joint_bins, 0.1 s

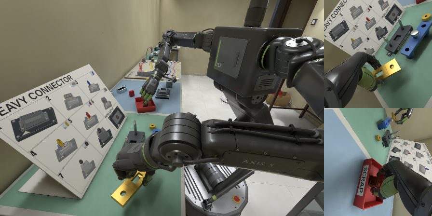R joints 92 66 -121 128 -150 32 -162, 426 -201 35, 43 -18 -89, 38 92 0, 24, tips 16 20 124, 15 74 126, 6 43 74, -10 41 63, -22 39 58. L joints 65 61 -69 90 92 -52 -26, 539 284 77, 4 0 -100, -68 73 -3, 34, tips 13 -22 124, 23 -70 125, 7 -71 125, -10 -43 56, -22 -42 51. Torso joints 387. Base. Camera 552 530 427, -26 -82 -51, -96 28 2

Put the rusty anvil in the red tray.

131 129 127 130 132 129 126 63 128 128 128 128 128 128 128 128 128 128 128 129 128 128 129 128 128 128 128 128 128 128 50 128 128 128 128 128 128 128 128 128 128 128 128 128 128 128 128 128 128 128
